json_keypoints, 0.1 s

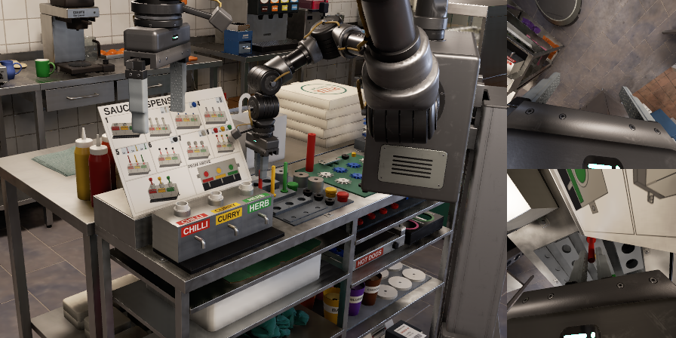R 496 -412 100, 0 0 -100, 78 -63 0, 16. L 387 501 523, 0 0 -100, 0 100 0, 110. Base. Camera 23 1252 746, 27 -90 -34, -95 -30 3
{"right": {"points": [495.8, -411.7, 220.2, 482.1, -400.6, 100.2, 510.1, -423.3, 100.2]}, "left": {"points": [386.7, 500.8, 643.0, 386.7, 565.8, 523.0, 386.7, 435.8, 523.0]}, "base": [0.0, 0.0, 0.000]}

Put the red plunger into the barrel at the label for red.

{"right": {"points": [495.7, -411.6, 220.4, 485.5, -403.2, 100.3, 506.6, -420.3, 100.4]}, "left": {"points": [386.6, 500.9, 642.9, 386.7, 565.9, 522.9, 386.6, 435.9, 523.0]}}
